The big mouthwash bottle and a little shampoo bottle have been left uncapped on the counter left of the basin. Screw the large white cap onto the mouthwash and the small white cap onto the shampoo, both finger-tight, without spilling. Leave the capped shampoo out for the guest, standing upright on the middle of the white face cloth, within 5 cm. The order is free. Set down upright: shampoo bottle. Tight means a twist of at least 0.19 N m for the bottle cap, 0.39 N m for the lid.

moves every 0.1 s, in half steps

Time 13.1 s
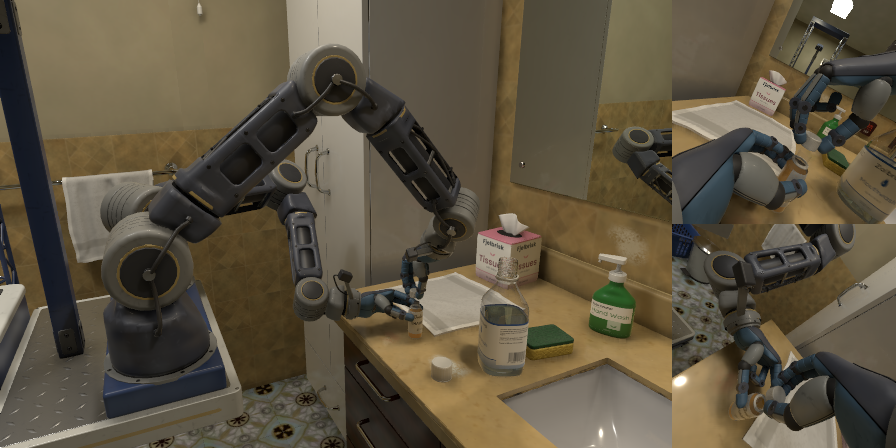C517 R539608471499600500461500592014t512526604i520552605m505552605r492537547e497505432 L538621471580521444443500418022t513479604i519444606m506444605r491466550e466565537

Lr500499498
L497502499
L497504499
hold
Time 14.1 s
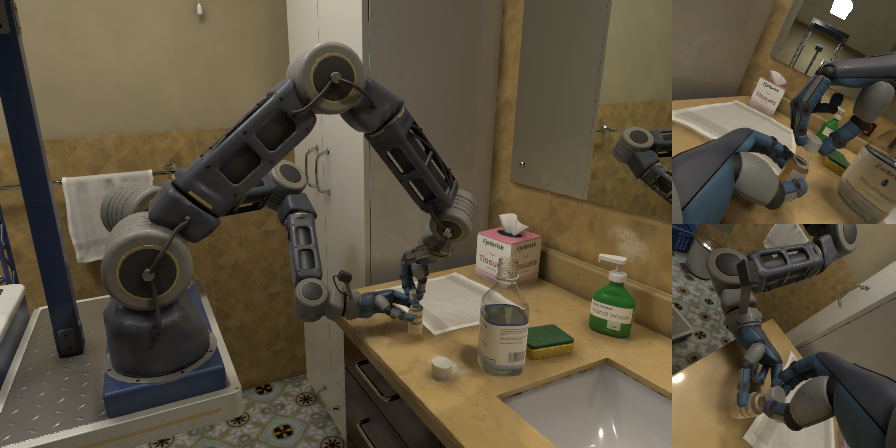C517 R539609470504600502461500592014t512525604i520552605m505552605r492537547e497504431 L538621471580521444443500418022t513479604i519444606m506444605r491464547e466566537

R494506490512500478500
R493506492511500480500
R495504498508500488500
R501500502
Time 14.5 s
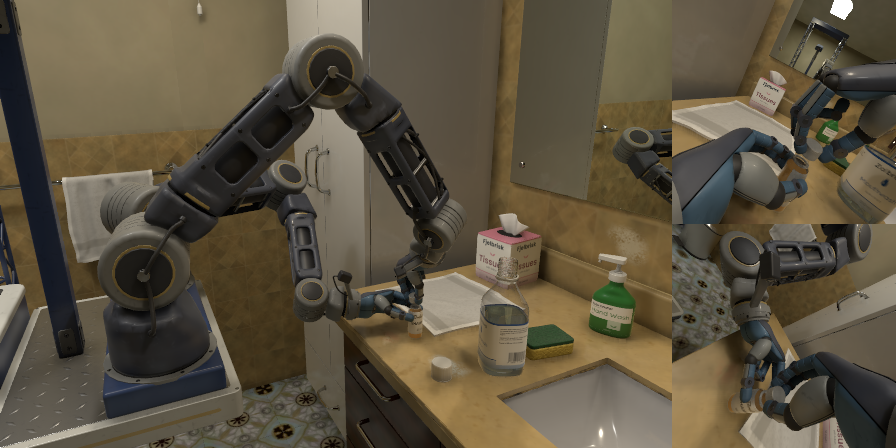C517 R538610470516598509461497592014t512525604i520552605m505552605r492537547e496501426 L538621471580521444443500418022t513479604i519444606m506444605r491464547e466566537

R503498503499500503500
R503498501496500506500
R503500501492500512500
R503500503490500517500
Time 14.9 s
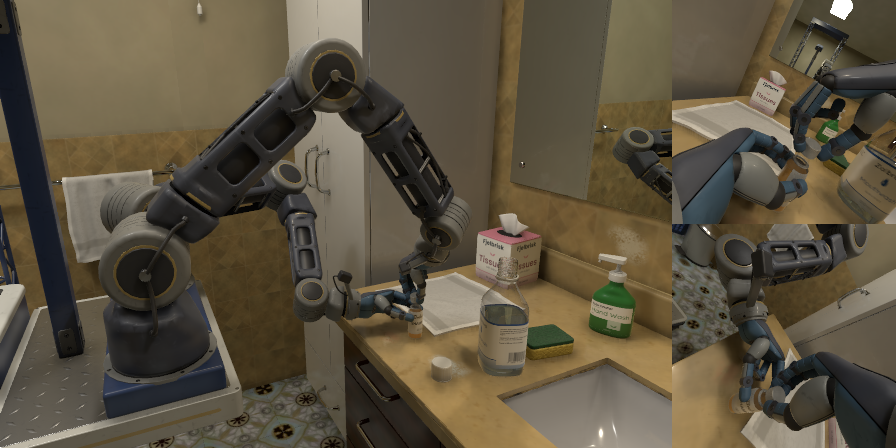C517 R539611470509599505461499592014t512525604i520552605m505552605r492537547e497503428 L538621471580521444443500418022t513479604i519444606m506444605r491464547e466566537

R503500501490500517500
R501500502492500516500
R500502500
R497502499497500503500
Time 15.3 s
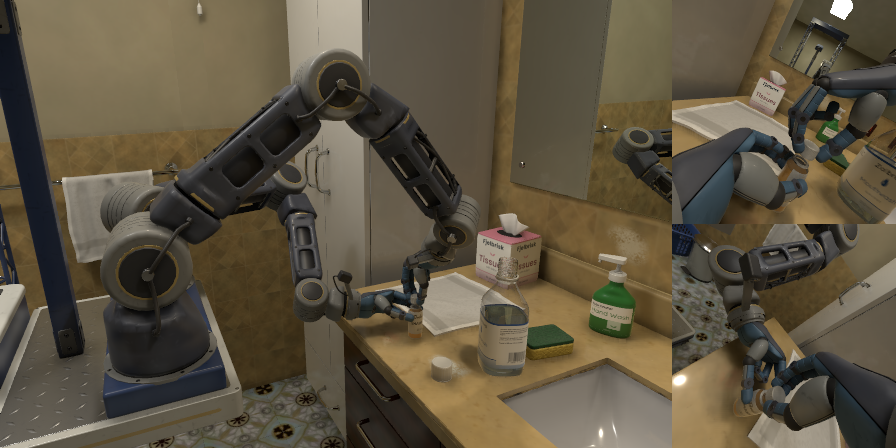C517 R539611470500600500461500592014t512525604i520552605m505552605r492537547e499506431 L538621471580521444443500418022t513479604i519444606m506444605r491464547e466566537

hold
hold
hold
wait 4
R499492498
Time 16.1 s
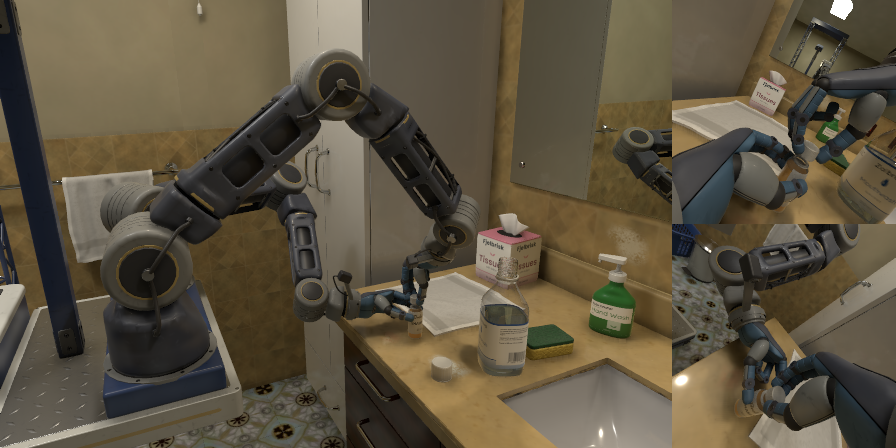C517 R539611470500600500461500592014t512525604i520552605m505552605r492537547e499506432 L538621471580521444443500418022t513479604i519444606m506444605r491464547e466566537

R499488498
R499486498
R498488501
R498492501
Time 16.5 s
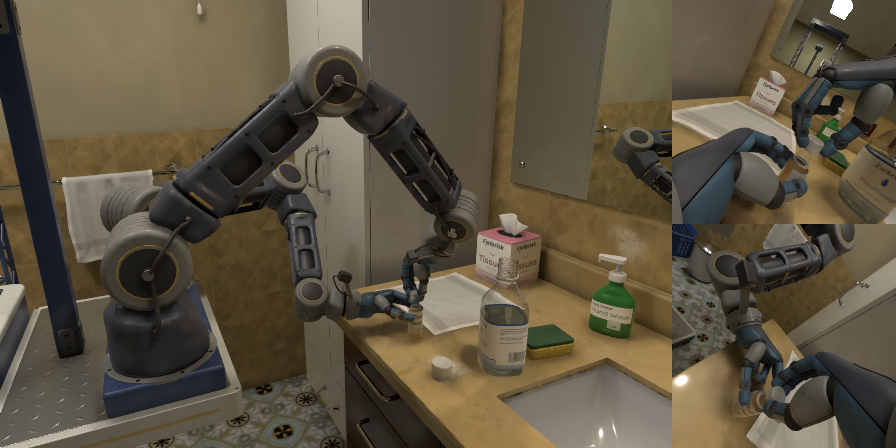C517 R539609470500600500461500592014t512525604i520552605m505552605r492537547e498505431 L538621471580521444443500418022t513479604i519444606m506444605r491464547e466566537

hold
hold
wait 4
R495500498507500491500
R491502495511500480500
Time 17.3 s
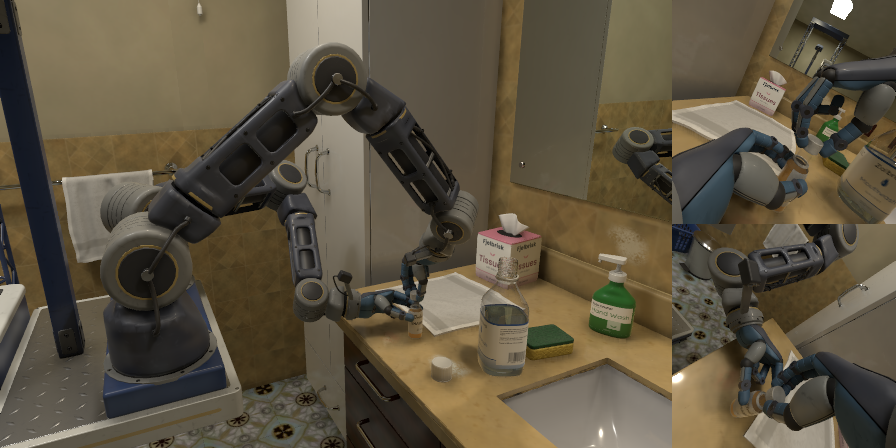C517 R539609470504600503461499592014t512525604i520552605m505552605r492537547e497504430 L538621471580521444443500418022t513479604i519444606m506444605r491464547e466566537

R491504495512500478500
R492504497511500480500
R497504497507500486500
R500500500
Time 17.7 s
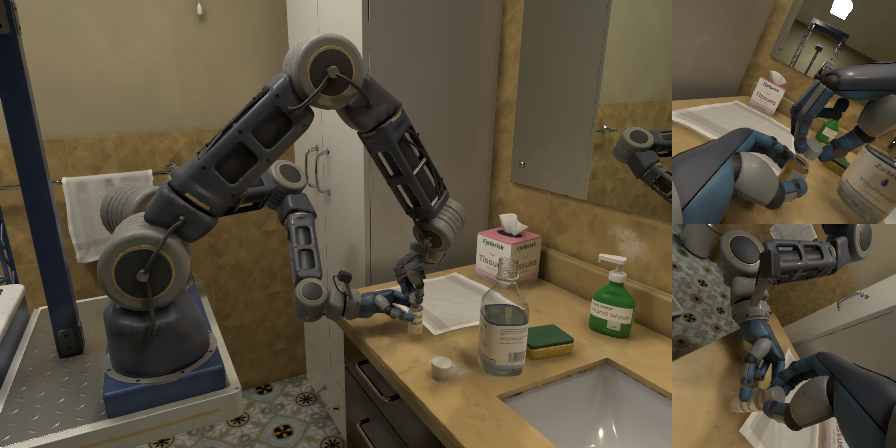C517 R539610470517598509461498592014t512525604i520552605m505552605r492537547e496501425 L538621471580521444443500418022t513479604i519444606m506444605r491464547e466566537

R501498502499500503500
R503498503497500508500
R503500503493500514500 Lt501470488i499515494m498515494
R503500501490500517500
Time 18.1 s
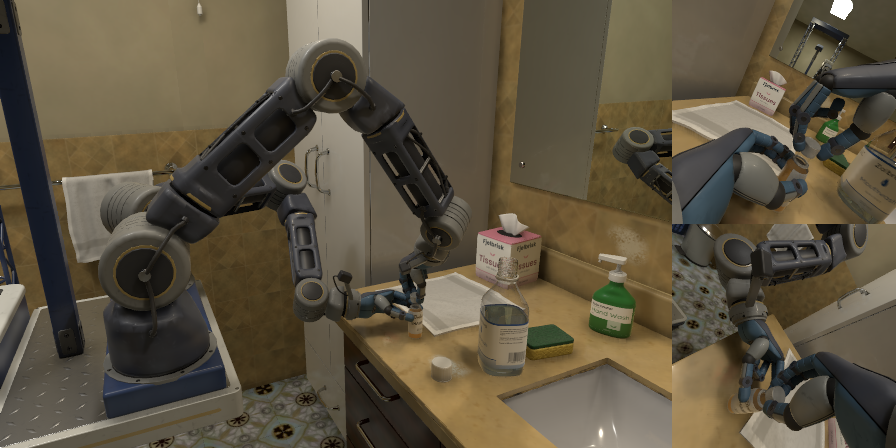C517 R539611470509599505461499592014t513525604i520552605m505552605r492537547e497503427 L538621471580521444443500418022t513479604i520444605m505444605r491464547e466566537

R503502501490500517500e508520529
R503502501492500516500
R500500500493500509500
R497500499497500503500
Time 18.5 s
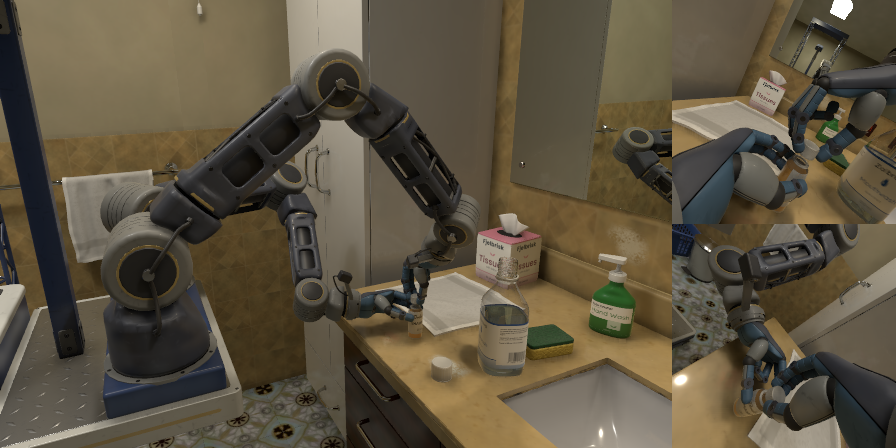C517 R539611470500600500461500592014t513525604i520552605m505552605r492537547e498506432 L538621471580521444443500418022t513479604i521444605m504444605r491464547e466566537

hold
hold
hold
hold
hold
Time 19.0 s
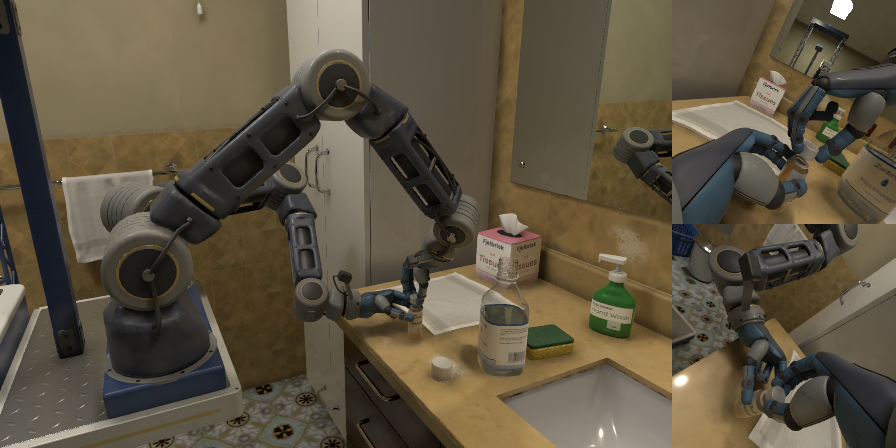C517 R539611470499600500461500592014t513525604i520552605m505552605r492537547e498506432 L538621471580521444443500418022t513479604i521444605m504444605r491464547e466566537

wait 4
R498498496 Lt500470488m501514495
hold
hold
hold
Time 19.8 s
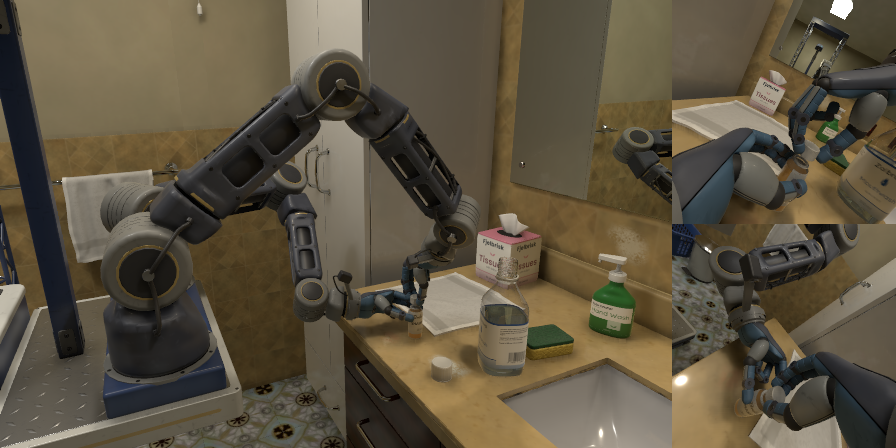C517 R539611470500600500461500592014t513525604i520552605m505552605r492537547e498506432 L538622471580521444443500418022t513479604i521444605m506443605r491464547e466566537

R498494501
R498488501
R499486498
R499488498
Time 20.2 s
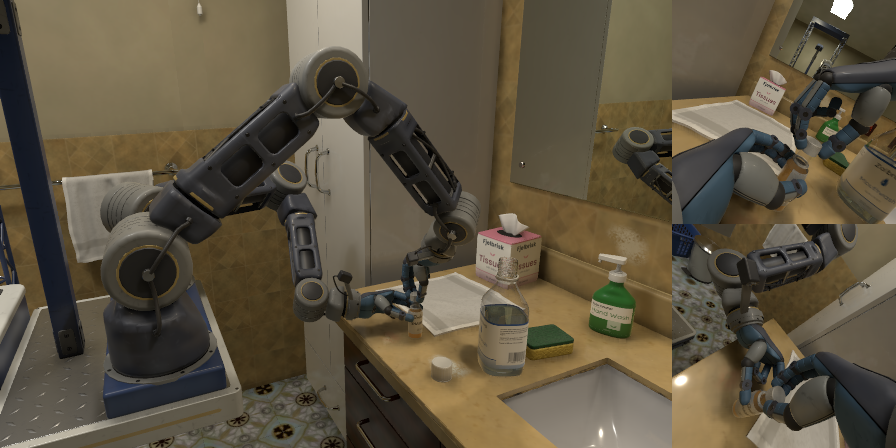C517 R539610470500600500461500592014t513525604i520552605m505552605r492537547e498505432 L538622471580521444443499418022t513479604i521444605m506443606r491464547e466566537

R497492499
hold
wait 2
Lt501471488m498515494
hold
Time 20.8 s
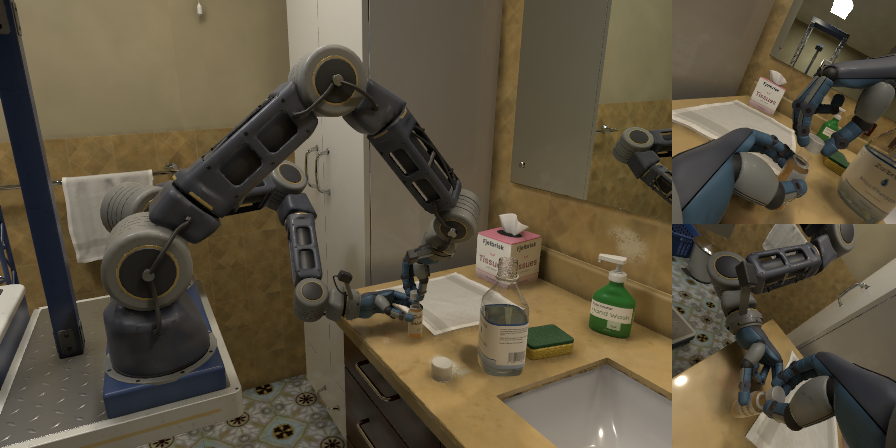C517 R539609470500600500461500592014t513525604i520552605m505552605r492537547e497505432 L538622471580521444443499418022t513479604i521444605m506443606r491464547e466566537

hold
R495500498504500490500
R492502497511500480500
R491502495512500478500
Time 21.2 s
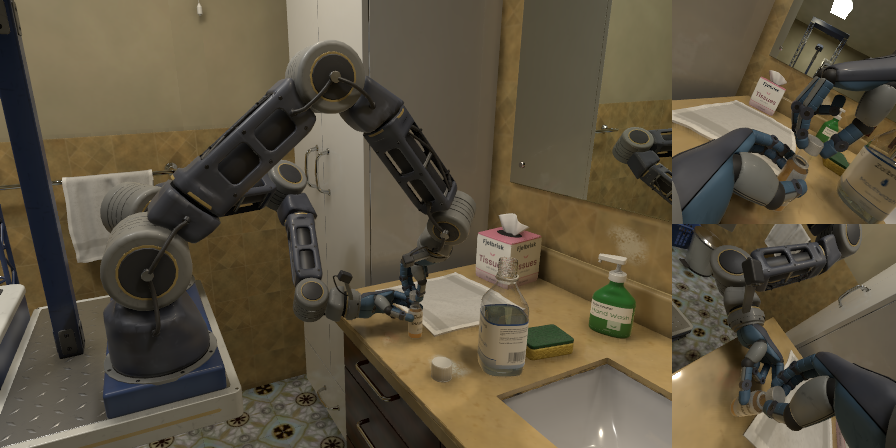C517 R539609470507600504461499592014t513525604i520552605m505552605r492537547e496503429 L538621471580521444443500418022t513479604i521444605m505444606r491464547e466566537

R493504494511500480500
R495504498508500488500
R500500500
R503500501499500503500
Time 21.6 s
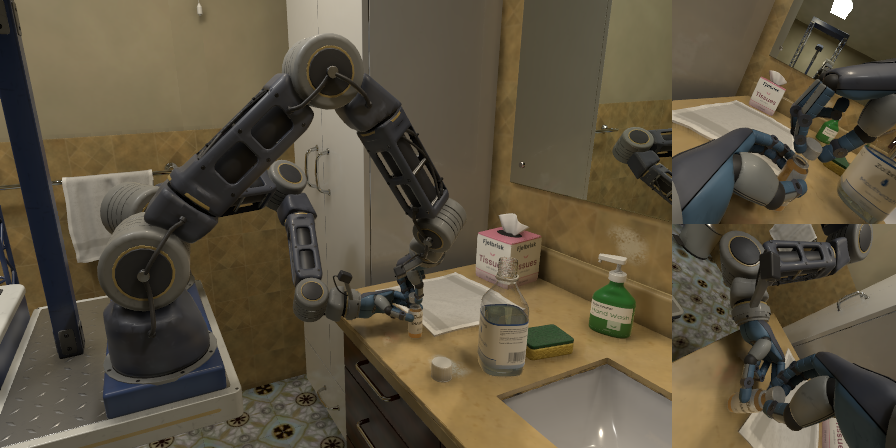C517 R538610470516598509461498592014t513525604i520552605m505552605r492537547e496501426 L538621471580521444443500418022t513479604i521444605m505444606r491464547e466566537

R503498503496500506500
R503500503492500512500
R503500501490500517500
R501502502490500519500
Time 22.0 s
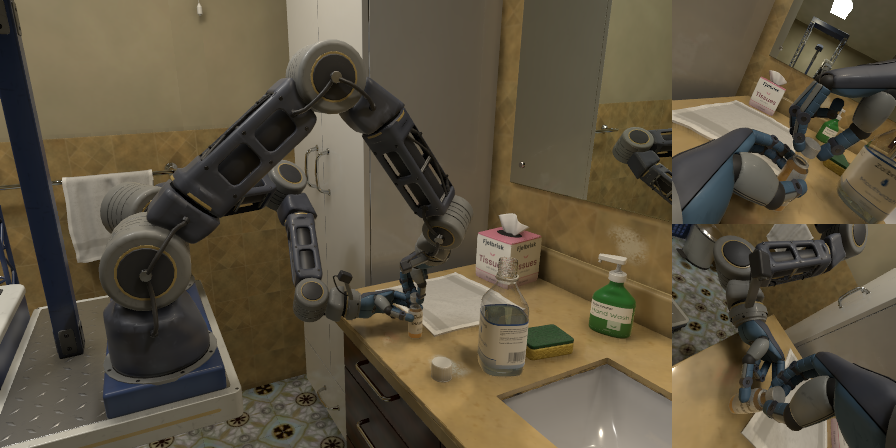C517 R539611470507600504461499592014t513525604i520552605m505552605r492537547e497504429 L538621471580521444443500418022t513479604i521444605m505444606r491464547e466566537

R503500501492500516500
R500500500495500509500
R497500499
hold
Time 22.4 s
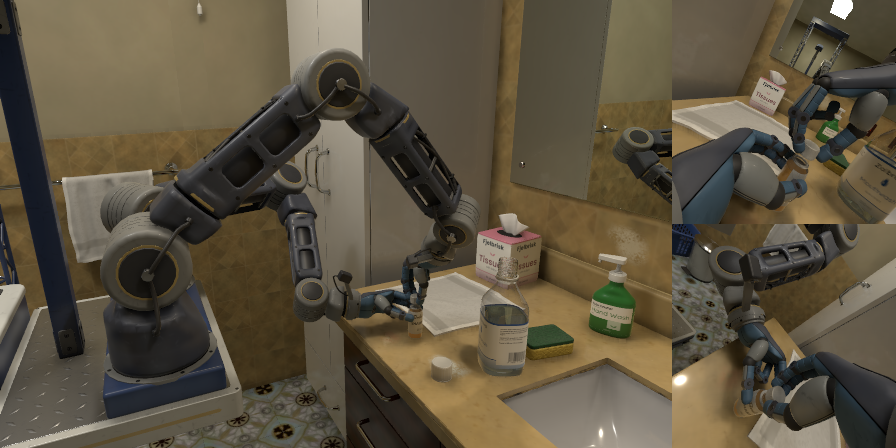C517 R539611470500600500461500592014t513525604i520552605m505552605r492537547e499506431 L538621471580521444443500418022t513479604i521444605m505444606r491464547e466566537

hold
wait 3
Lt502470488i497516495
hold
hold
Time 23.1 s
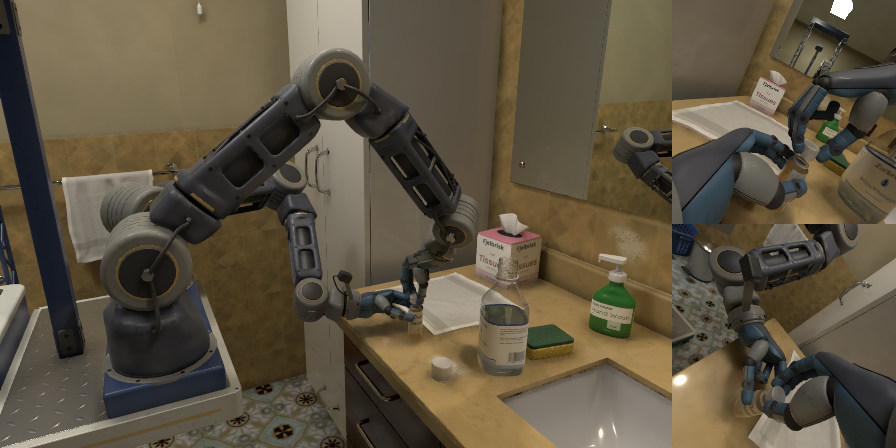C517 R539611470500600500461500592014t513525604i520552605m505552605r492537547e498506431 L538621471580521444443500418022t513479604i521444605m505444606r491464547e466566537

R499502498
R499506498
R497506499
R497504499500504500500
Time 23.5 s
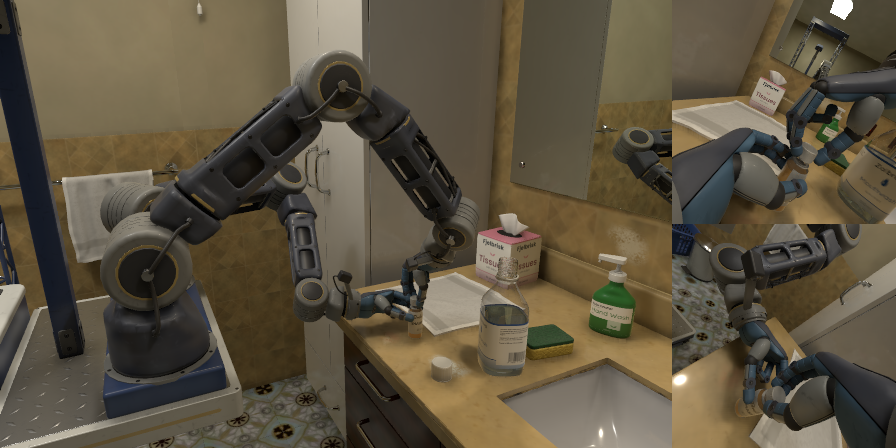C517 R539612470500600500461500592014t512525604i520552605m505552605r492537547e499506431 L538621471580521444443500418022t513479604i521444605m505444605r491464547e466566537

R497500499500532500500
R500500500500564500500e480472493
R500500500500584500500
R499500498500592500500
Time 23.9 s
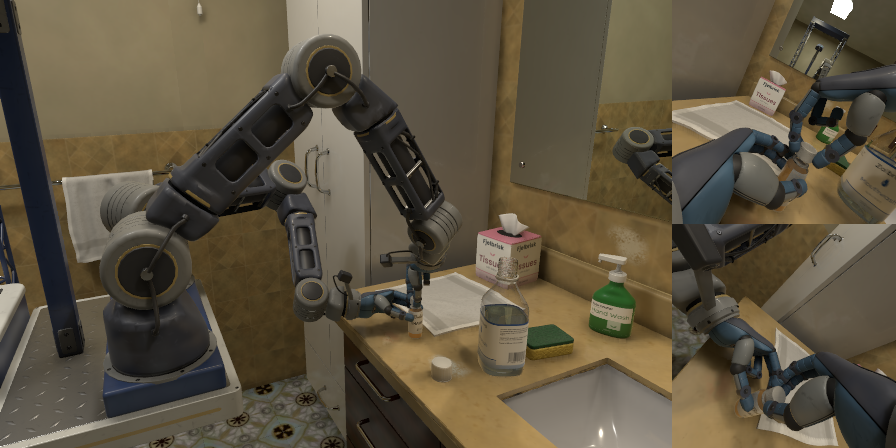C517 R539612470500600500510500600014t512525604i520551605m505552605r492537547e495501430 L538621471580521444443500418022t513478604i521444606m505444605r491464547e466565537

R498500496500582500500
R497500499500568500500
R497502499498562501500e471486529
R497502497498566501500e451490576
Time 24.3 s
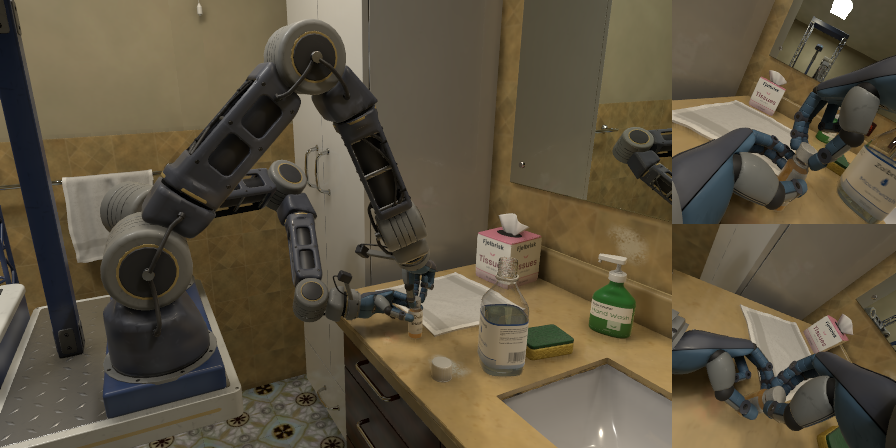C517 R539613470499600500558501581014t512525604i520551605m505552605r492537547e490496430 L538622471580521444443500418022t513479604i521444605m505444605r491464547e466566537

R497500499500570500500e439496600
R499500498499572498500 L500502500500500500500
R500500500499572498500
R499500498499572498500
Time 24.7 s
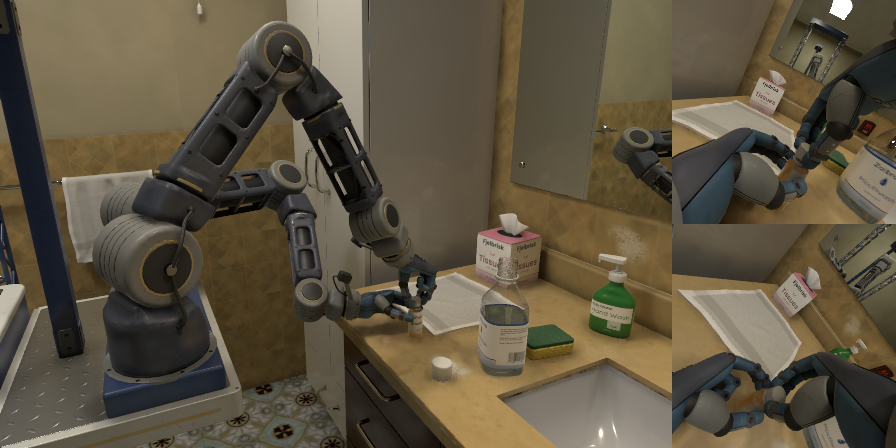C517 R539613470499600500592501540014t512526604i520552605m505552605r492537547e477496449 L538621471580521444443500418022t513479604i521444605m505444605r491464547e466566537

R499502498499574498500
R498502501499580498500
R498500501499586498500
R500500500499590498500 Lt502470488i497516494
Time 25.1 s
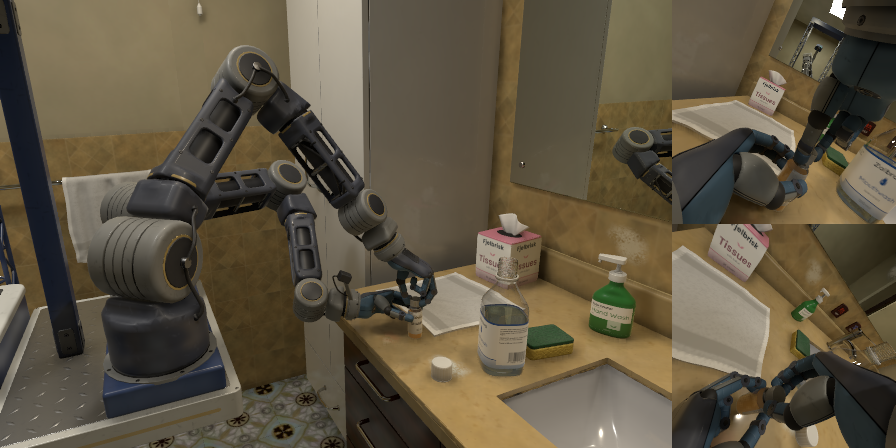C517 R539613470499600501598501480014t512526604i520552605m505552605r492537547e460504470 L538621471580521444442500418022t513479604i521444605m505444605r491464547e466566537

R500500500499594498500
R500500500497588499500
R500500500497572499500
R500500500499540498500
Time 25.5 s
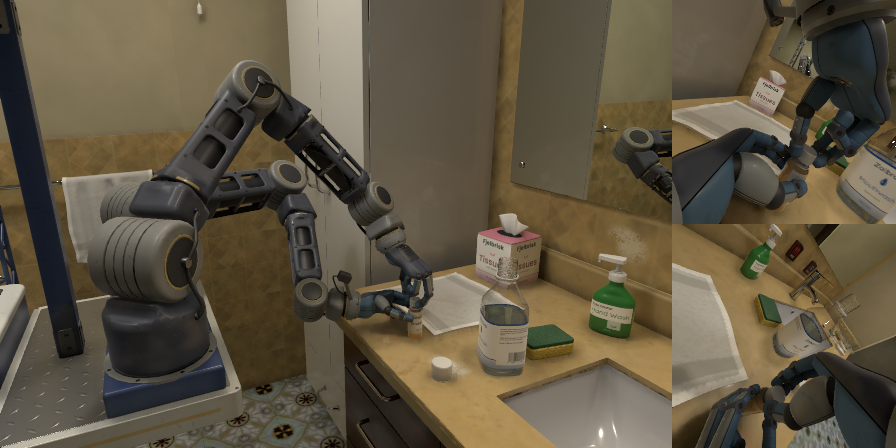C517 R539613470500600500571500429014t513525604i520552605m505552604r492537547e460510475 L538621471580521444443500418022t513479604i521445605m505444605r491464547e466566537

R500500500499514498500
hold
R500500500
Rt501512497i499493498m500494498
Rt500503499i500498499m500498499
Rt500499500i500501500m500501500
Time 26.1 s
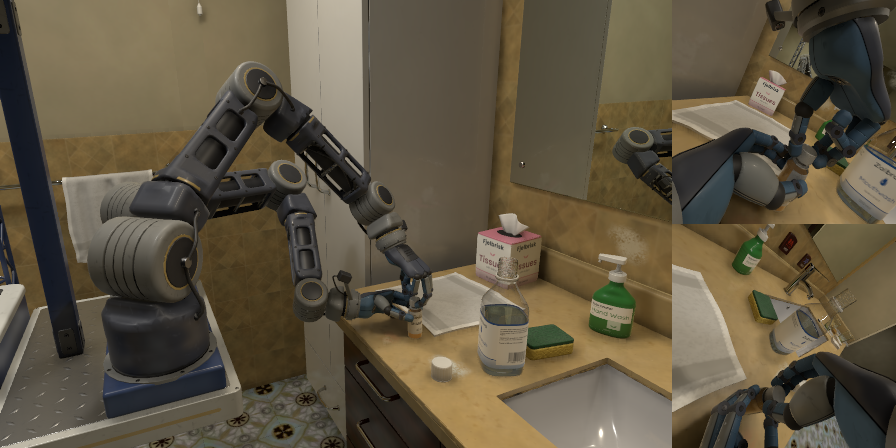C517 R539613470500600500568500427015t513525604i520552605m505552605r492537547e461510475 L538621471580521444443500418022t513479604i521445605m505444605r491464547e466566537

Rt500497500i500503500m500503500
Rt500495500i500505500m500506500
R501498502502498499500t499493500i499508500m500508500r500499504
Rt500495500m500506500
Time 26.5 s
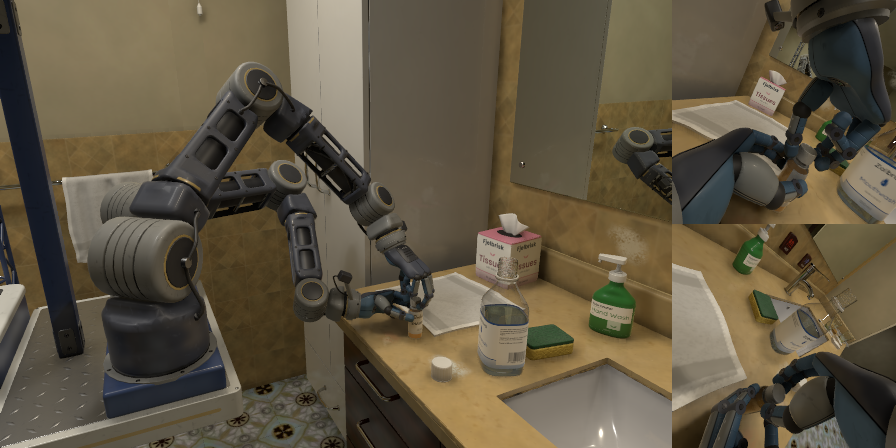C517 R539613470500600500569500427026t513520604i520558605m505558605r492536548e461510475 L538622471580521444443500418022t513479604i521444605m505444605r491464547e466566537

Ri500504500r500499504
R499498498500492500500i500501500r500499504e506494493
R501498497500462500500r500499504e508476477
R502498499499432498500r500499503e506464467
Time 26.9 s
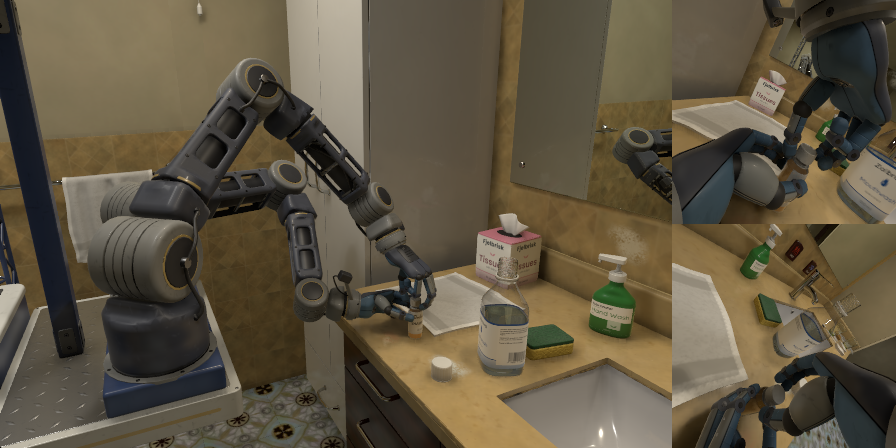C517 R539613470500600500577500436032t513517604i520562605m505561605r492535553e462508473 L538621471580521444443500418022t513479604i521444605m505444605r491464547e466566537

R500498500500412500500r500499502
R498498501501404502500
R496498502500400500500e469528536
R496498502502400499500
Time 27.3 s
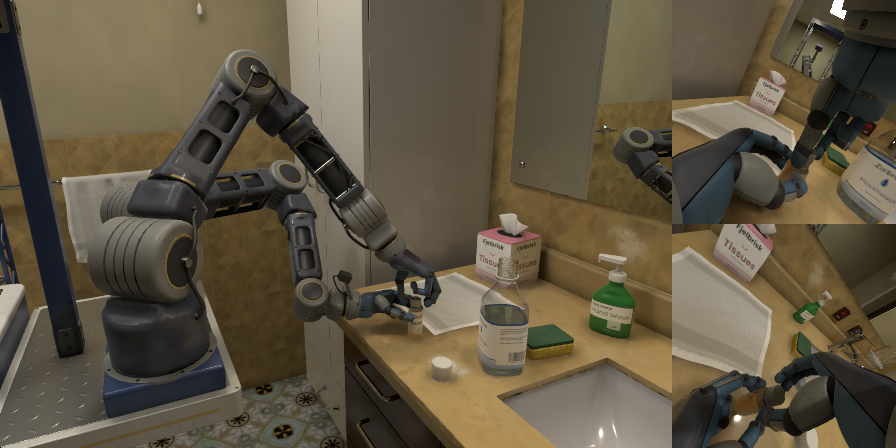C517 R539613470500600500600500491032t513517604i520562605m505561605r492534555e458507474 L538621471580521444443500418022t513479604i521444605m505444605r491464547e466566537

R498498501502400499500e526528511
R498498501503400501500
R501496502503400501500
R501498502502400499500 Li497517493m500514494
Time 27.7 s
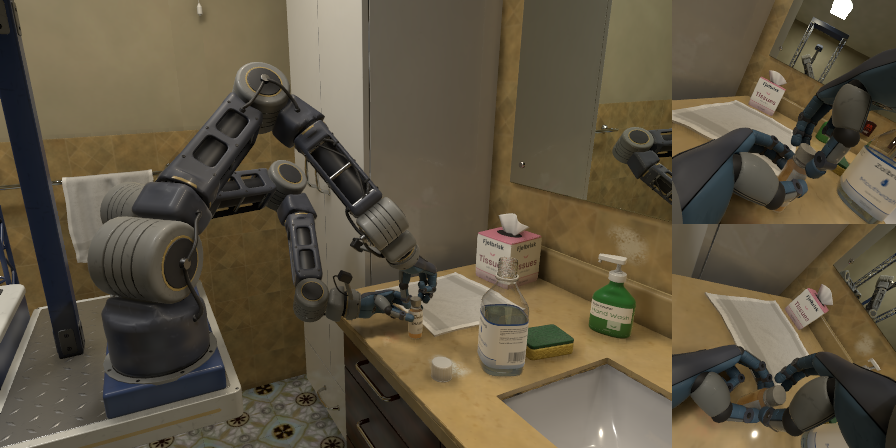C517 R539613470500600500572501569032t513517604i520562605m505561605r492534555e467511473 L538621471580521444443500418022t513479604i521444605m505444605r491464547e466566537

R500498500502400499500
R500498500500402500500
R497498499501410502500
R497498499501426502500e544526486
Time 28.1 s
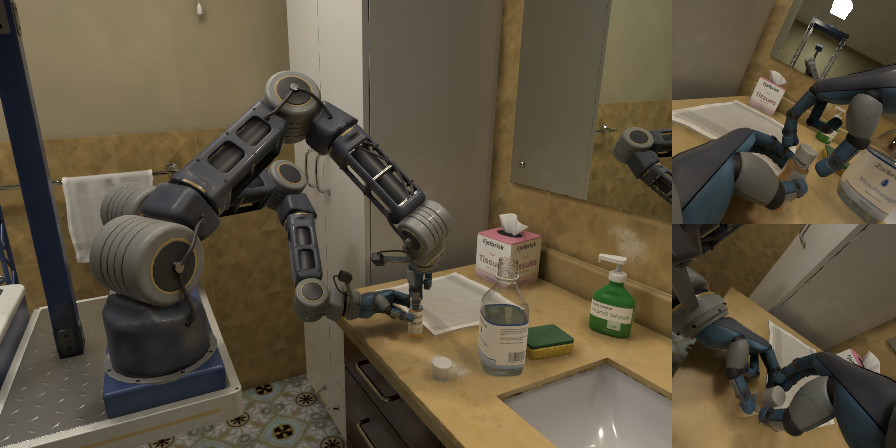C517 R539613470500600500508500600032t513517604i520562605m505561605r492534555e481516467 L538622471580521444443500418022t513479604i520445605m506444605r491464547e466566537

R499498498500458500500
hold
hold
hold
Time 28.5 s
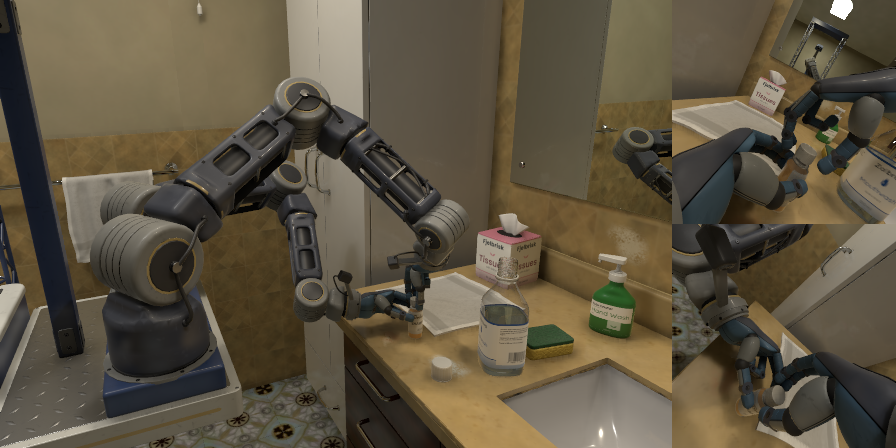C517 R540613470500600500489500599032t513517604i520562605m505561605r492534555e484518467 L538622471580521444443500418022t513479604i520445605m506444605r491464547e466566537

hold
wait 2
Rt500507500i500494500m500494500
R498498501t500512500i500489500m500489500
Rt500511500i500489500m500489500
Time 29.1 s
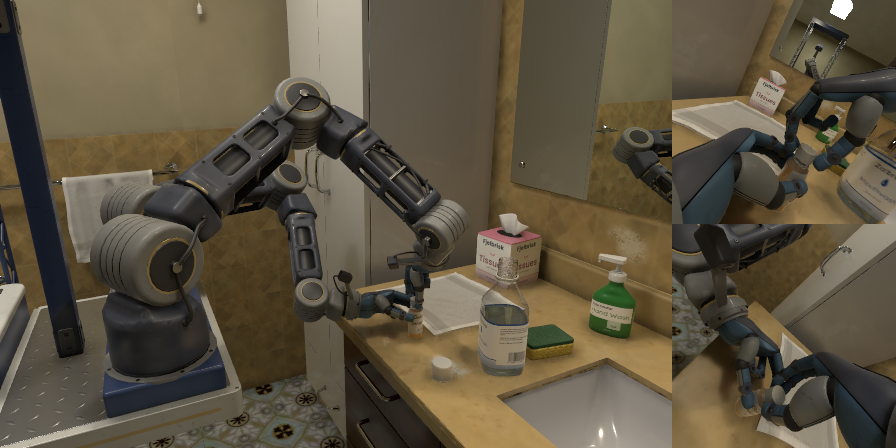C517 R540613470500600500490500599018t513524605i520554605m505554605r492534555e484518467 L538622471580521444443500418022t513479604i520444605m506444605r491464547e466566537

Rt500502500i500500499m500501500
Rt501509496i499499498m500500498r500500499
Rt502519492i499494497m500495496r500500497
Rt502523491i499491497m500491496
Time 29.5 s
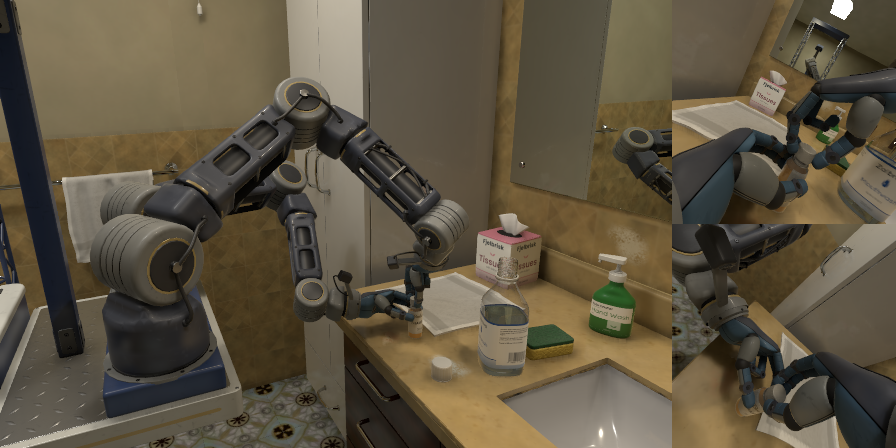C517 R540613470500600499490501599015t513527603i520554604m505553604r492534553e484518467 L538622472580521444443500418022t514479604i520444605m506444605r491464547e466566537

Rt502520492i499490497
Rt502520493i498489497m500490497r500500498
Rt501520492i498489497r500500498
Rt501521492r500500498
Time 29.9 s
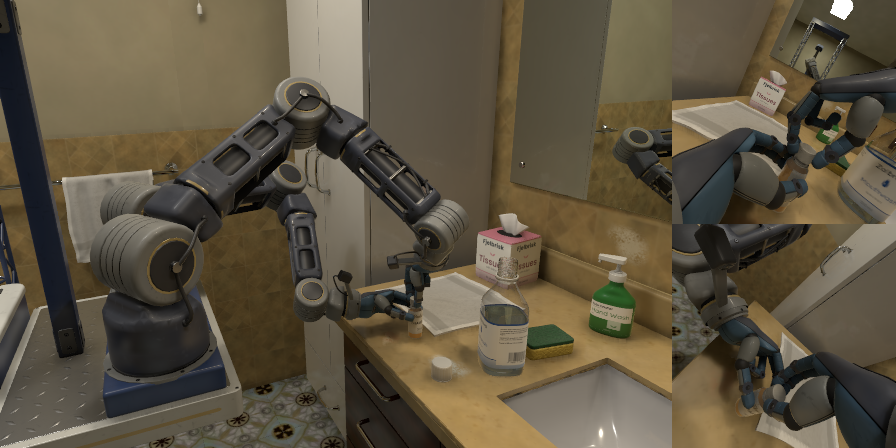C517 R540613470500600500490500599014t513526604i520553605m506553604r492534551e484518467 L538622472580521444443500418022t514479604i520444605m506444605r491464547e466566537

Rm499491496r500500498
R498498501500508500500
R500498500500538500500r500501498
R499498498500572500500e462480513
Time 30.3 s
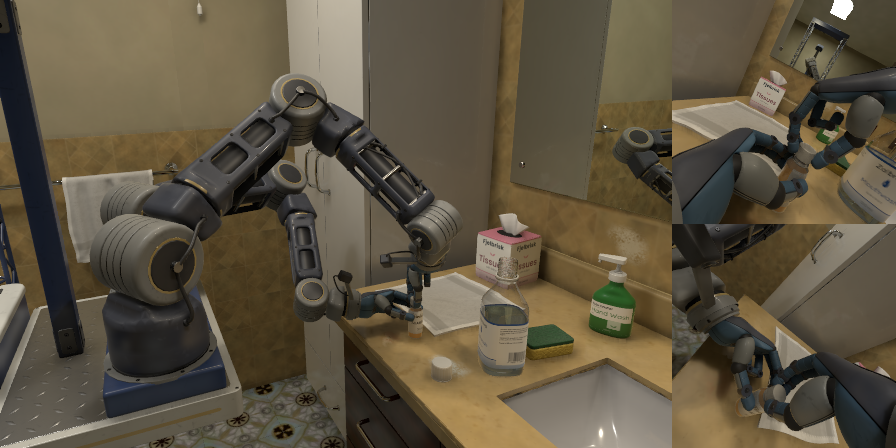C517 R540613470500600500509500600014t512526604i520553605m505552604r492534549e483516467 L538622472580521444443500418022t514479604i520444605m506444605r491464547e466566537

R499498498500592500500
R499500498500602500500
R499500498500606500500t503521492r500501499e429482531
R498500496499606498500
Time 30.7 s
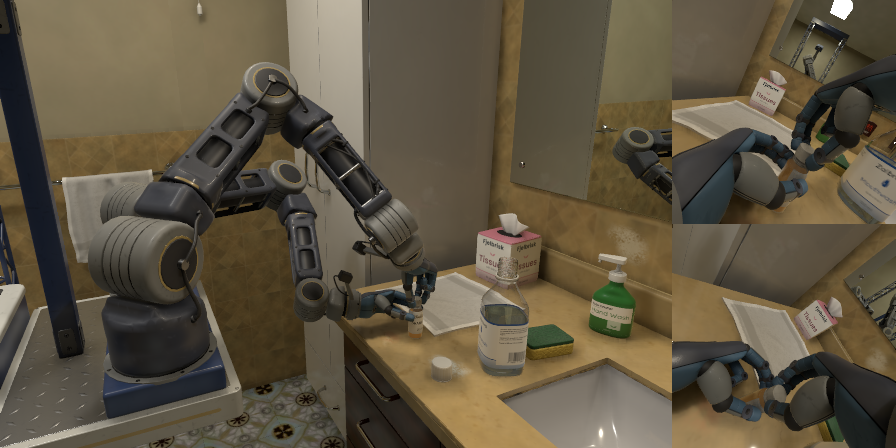C517 R540613470499600500575501566014t512526604i520553604m505552604r492535548e469511472 L538622471580521444443500418022t514479604i520444605m506444605r491464547e466566537

R498500496499606498500
R498500496499604498500
R499500498500596500500
R499500498500580500500 Lt500470488i497516494m499513495
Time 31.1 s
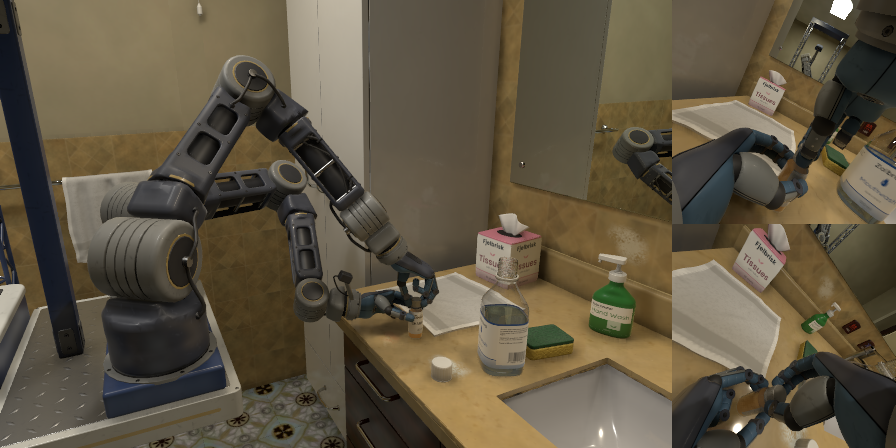C517 R539613470499600501600501498014t511526604i520553604m505553604r492536547e458508474 L538622471580521444443500418022t513479604i520444605m506444605r491464547e466566537

R498498496499546498500
hold
R498500496498502501500t506521492r500501499
hold
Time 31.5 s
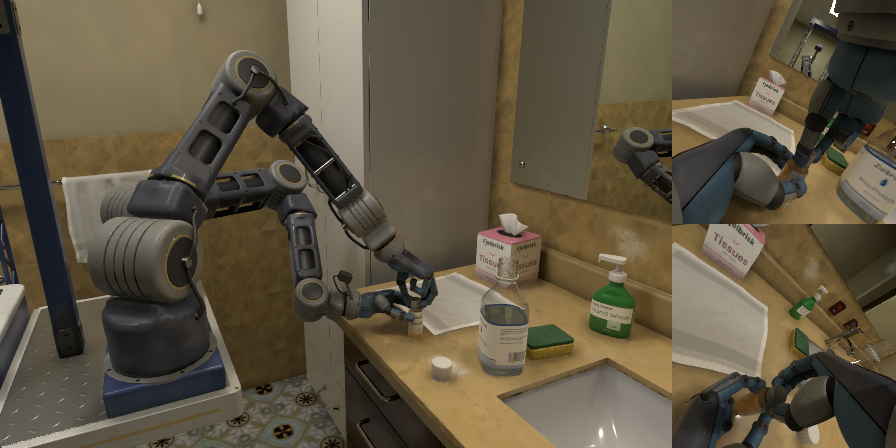C517 R539613470500600501599500485014t510527604i520552604m505553604r492536547e459506472 L538621471580521444443500418022t512479604i519444605m505444605r491464547e466566537

hold
R498500496500518500500
R498500496500538500500
R498500496500546500500e518498491
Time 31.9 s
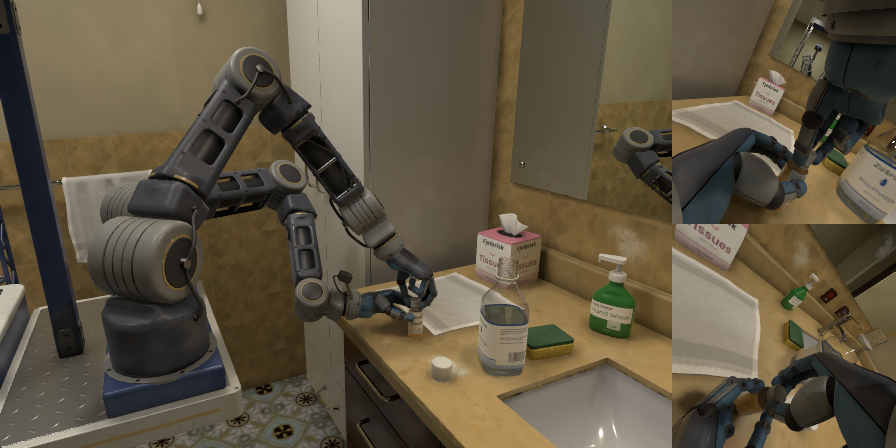C517 R539613470500600501595500467013t510527603i520552604m505553604r492537546e461504470 L538621471580521444442500418022t512479604i519444605m505444605r491464547e466566537

R498500496500544500500
R497500497498528501500t508521492
hold
Rt510521492m500490496
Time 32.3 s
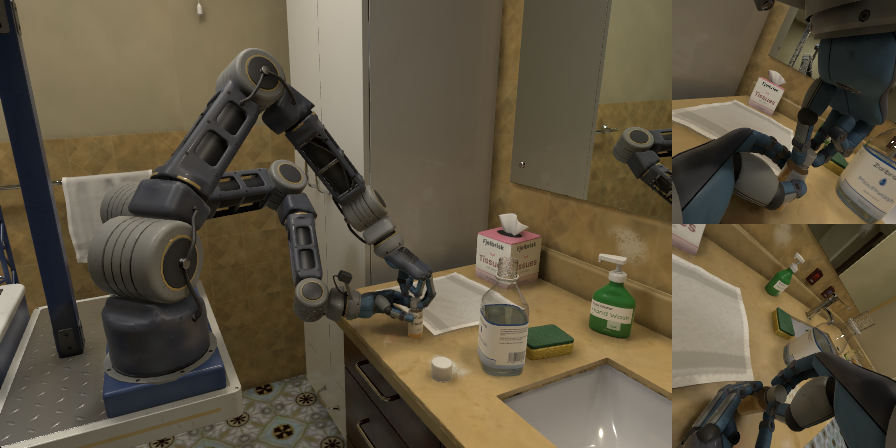C517 R539613470500600500588500452013t509527603i520552604m505553604r492537546e463505470 L538621471580521443442500418022t512479604i519444605m505444605r491464547e466566537

hold
R498500496500502500500
R498500496500518500500e519498488
R498500496500534500500t511521492i497490496
